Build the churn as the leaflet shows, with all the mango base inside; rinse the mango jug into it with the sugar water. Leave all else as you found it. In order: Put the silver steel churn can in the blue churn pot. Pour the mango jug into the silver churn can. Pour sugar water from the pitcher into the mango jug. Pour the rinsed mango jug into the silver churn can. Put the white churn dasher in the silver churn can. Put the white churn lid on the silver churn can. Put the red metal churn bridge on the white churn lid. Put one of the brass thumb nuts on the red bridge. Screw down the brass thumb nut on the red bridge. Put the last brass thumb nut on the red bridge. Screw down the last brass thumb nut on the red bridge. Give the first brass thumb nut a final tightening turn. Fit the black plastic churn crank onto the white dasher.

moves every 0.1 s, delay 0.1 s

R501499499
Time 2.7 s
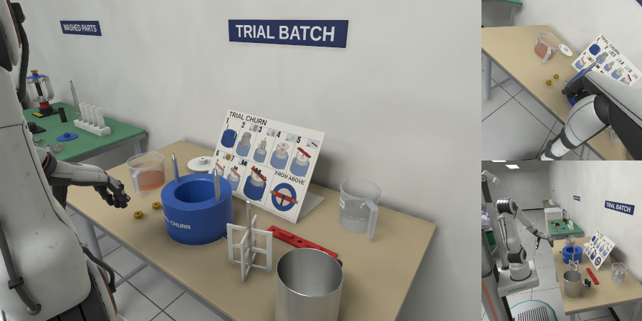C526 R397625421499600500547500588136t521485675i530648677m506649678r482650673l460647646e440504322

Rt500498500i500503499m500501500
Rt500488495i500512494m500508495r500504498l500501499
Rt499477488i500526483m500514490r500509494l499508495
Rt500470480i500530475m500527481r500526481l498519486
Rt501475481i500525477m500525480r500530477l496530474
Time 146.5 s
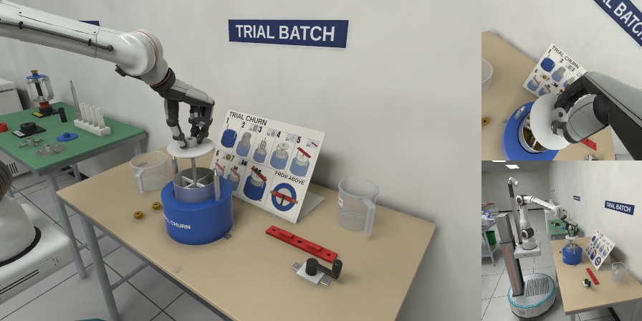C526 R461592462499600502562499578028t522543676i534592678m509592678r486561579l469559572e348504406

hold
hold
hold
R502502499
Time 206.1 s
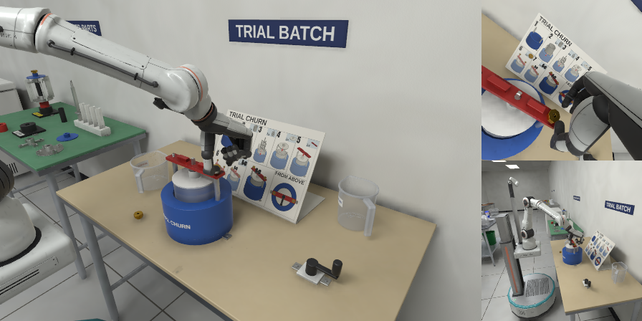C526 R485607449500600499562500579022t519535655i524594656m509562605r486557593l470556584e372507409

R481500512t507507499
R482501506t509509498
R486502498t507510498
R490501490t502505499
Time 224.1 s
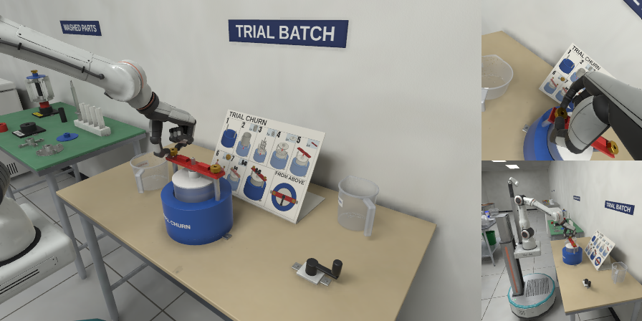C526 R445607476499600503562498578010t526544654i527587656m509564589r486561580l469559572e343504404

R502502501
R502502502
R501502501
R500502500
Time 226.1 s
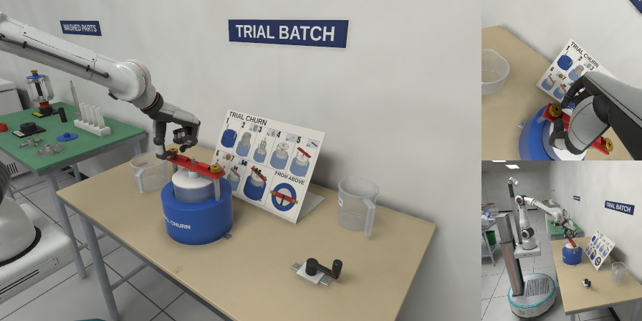C526 R449607473500600500562500578017t525539654i526592656m509563593r486559582l469558574e345504405

R500499501i499501501m500500509r500499504l501499506
R502499505m500499508r500500503l501499503
R503499510r500500503l500500502
R498500513r500500503l500500503
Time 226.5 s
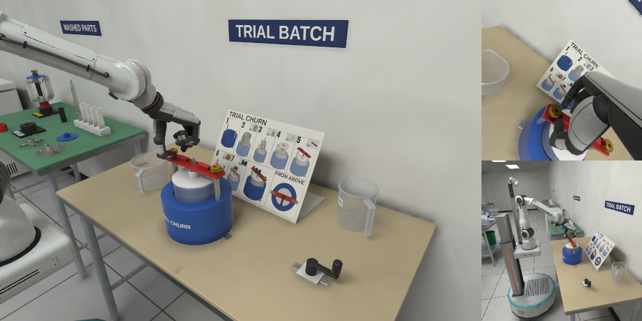C526 R449607475500600500562500578017t525539654i524594657m509562604r486557588l469556581e347504406

R491500514r500500503
R485500513t503505500r500500503l501500502
R483500511t505508499r500500503l501500501
R485500504t505510498l501500501
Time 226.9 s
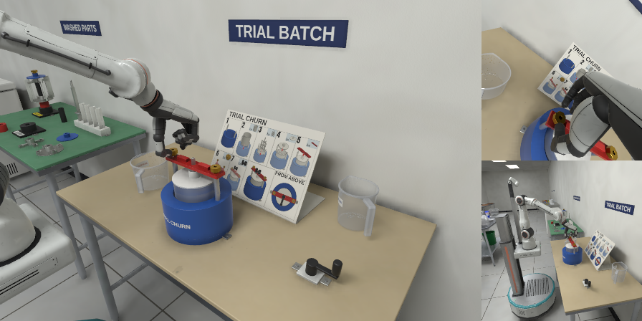C526 R445607479500600500562500579023t522533656i524594657m509562605r486558592l470556584e344504405

R487500496t503508498
R490500489t501503499
R495499486t499498500m500500501
R502499485
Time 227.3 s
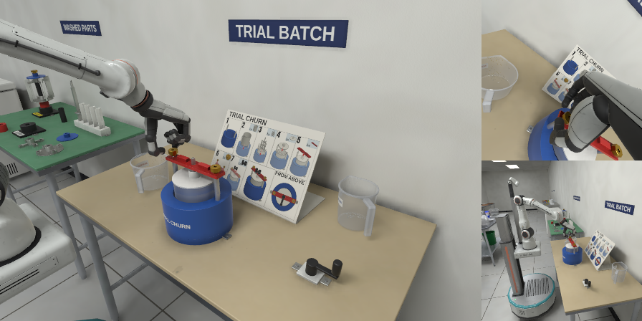C526 R440607477501600500562500578014t526543654i524594657m509562605r486558593l470556584e339504402

R509500486
R515501486
R515502488i500493497
R514501495i500492497
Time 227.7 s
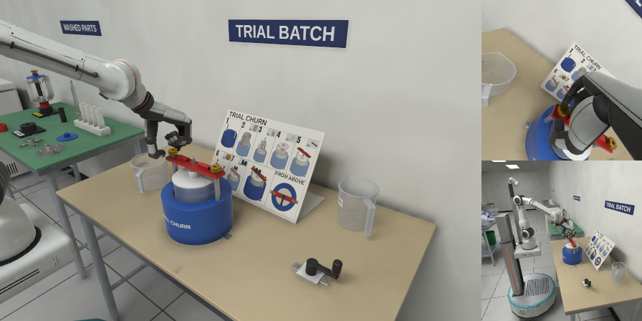C526 R445607473500600500562500579019t525540654i524599658m509562606r486558593l470556585e342504404

R512500504500500500500i500493497
R510499510i500497499
R505500513i500501501
R498499514
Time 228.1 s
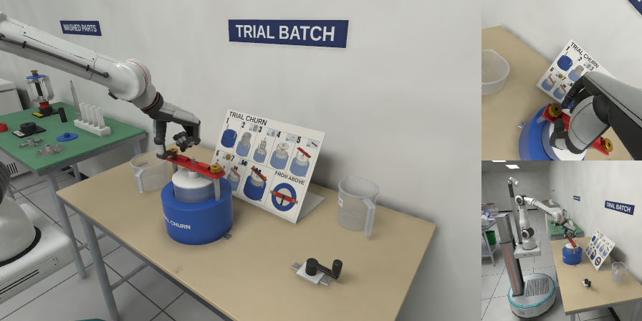C526 R449607475500600500562500579016t525540654i525592655m509562605r486558593l470556585e347504406

R490500514
R485500513
R483500511t506507499
R485500505t506509498
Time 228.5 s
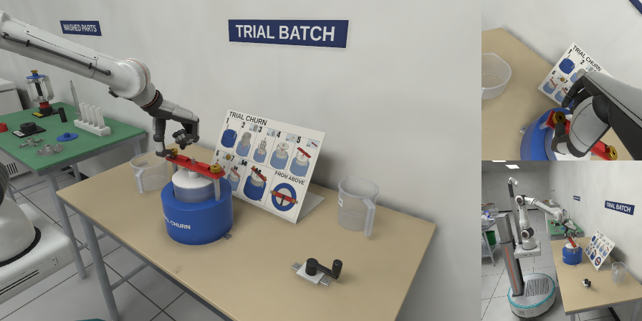C526 R445607479500600500562500579023t522534656i524593656m509562606r486558593l470556585e344504405

R487500496t504508498
R490500489t501503499
R495499486t499499500
R502499486t498497501
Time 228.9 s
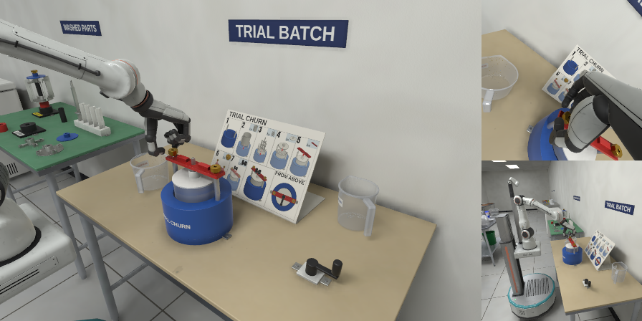C526 R440607477501600500562499579014t526542654i524593656m509562606r486558593l470556585e339504402

R509500486
R514501486
R516501488i500494498
R515500495i500492498
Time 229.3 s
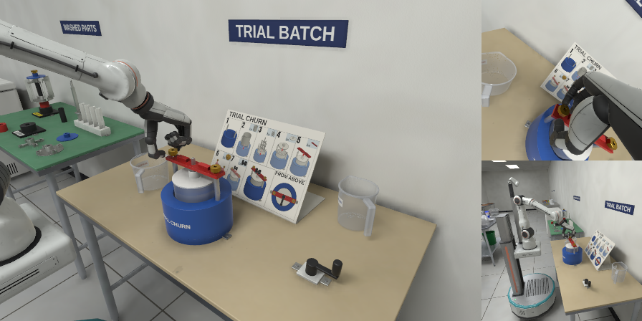C526 R444607473501600500561500579020t525539655i524599658m509562606r486558593l470556585e342504404

R512500504i500493498
R509499510i500497499
R505500513i500501500
R498499514
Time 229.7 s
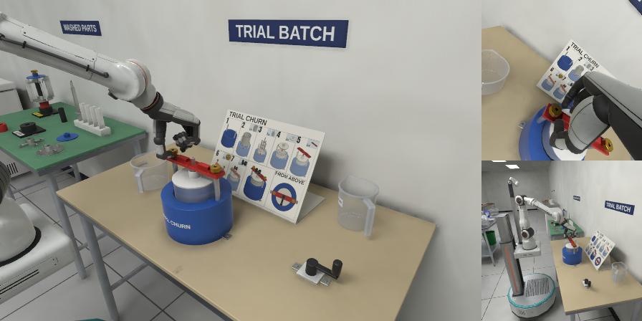C526 R449607475500600500562500579016t525539655i524592656m509562605r486558593l470556585e347504406

R491500514
R486500513t503504499
R483501511t506507498
R484500505t506510497
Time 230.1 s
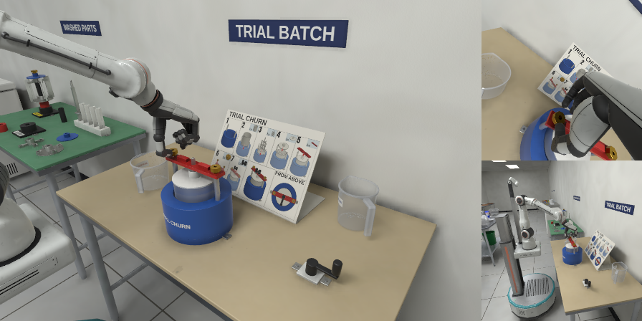C526 R445607479500600500562500579024t521533656i524594656m509562606r486558593l470556585e344504405

R487499496t504509498
R490500489t501503499
R494500486t499499500
R502500485t498497501
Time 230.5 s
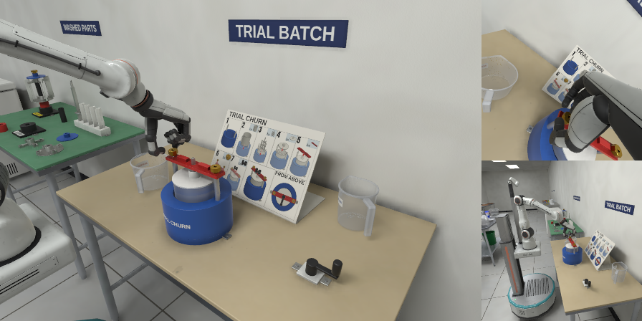C526 R440607477501600500562499579014t526542654i524594656m509562606r486558593l470556585e339504402

R509499486
R515500486
R516501488i500493498
R514501495i501491498
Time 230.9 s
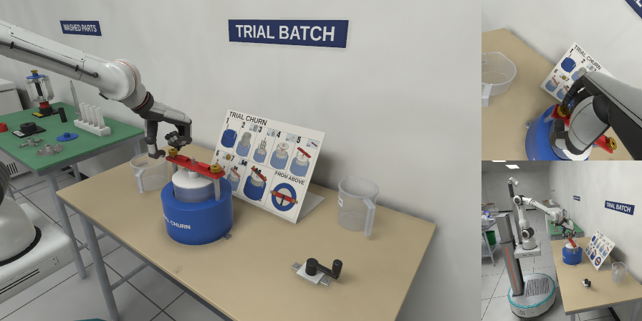C526 R445607473501600500562500579019t524540655i524599658m509562606r486558593l470556585e342504404

R512500504
R509499511i500497499
R505500513i500501500
R498500513
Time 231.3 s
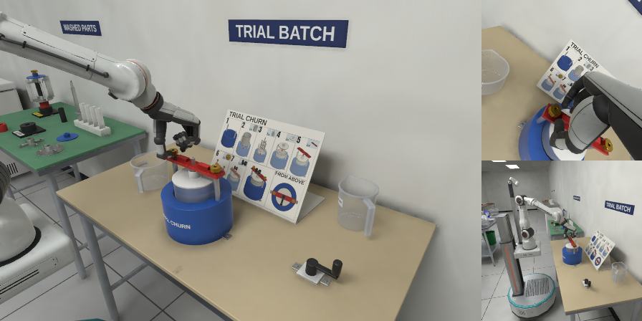C526 R449607475500600500562500579016t524539655i525591656m509562606r486558593l470556585e347504406

R491500513i499502501
R486500513
R483500511t506507498i500501500
R484500505t506509498
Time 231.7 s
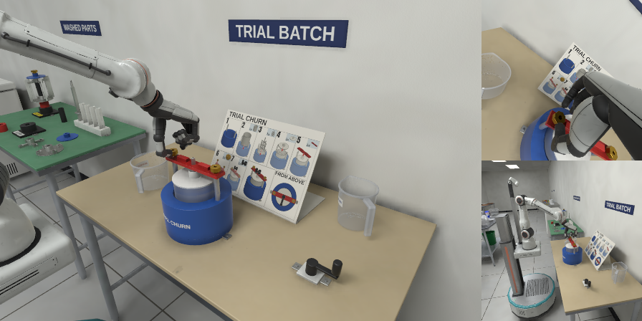C526 R445607479500600500562500579023t521533656i524594657m509562606r486558593l470556585e344504405

R487499497t503508498
R490500489t501503499
R494499486t499499500
R502500485
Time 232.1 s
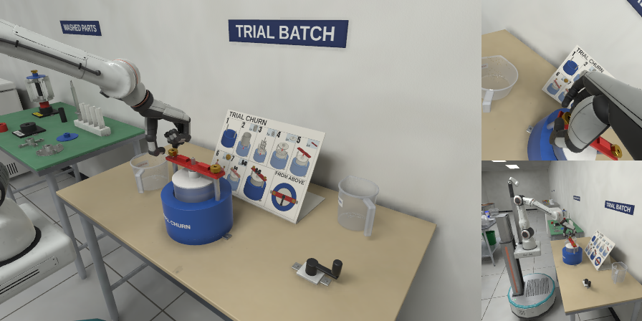C526 R440607477501600500562499579014t526542654i524594656m509562606r486558593l470556585e339504402

R508500486t499497501
R508501489
Rt499499500i500493498
Ri500491498
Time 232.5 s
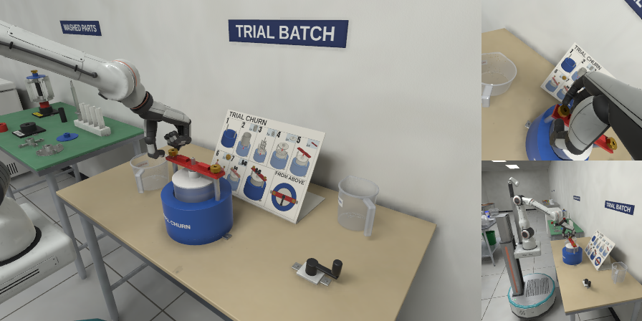C526 R443607474501600500561499579021t525539655i524601658m509562606r486558593l470556585e340504403

Ri500490498
Ri501488497
R500501496i501487497
R506501492i502486496
